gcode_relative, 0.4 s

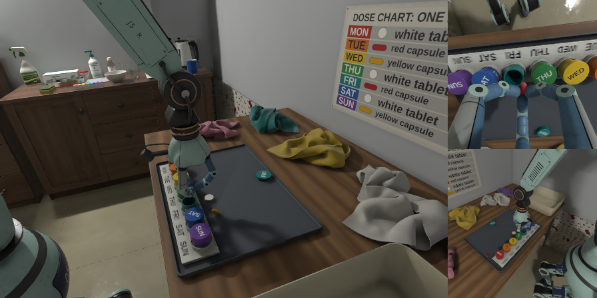R 353 -54 844, 0 1 -100, 78 63 1, 7, tips 0 -12 133, 10 7 133, -8 5 132. Camera 157 -511 1220, 47 74 -48, 83 -56 -6

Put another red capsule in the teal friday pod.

G91 G1 X-12.3 Y-11.3 Z-14.8 A0.0 B0.0 C0.0 S0.0
M100 (thumb) 0.0 0.9 -0.1
M100 (index) 0.1 -0.6 0.4
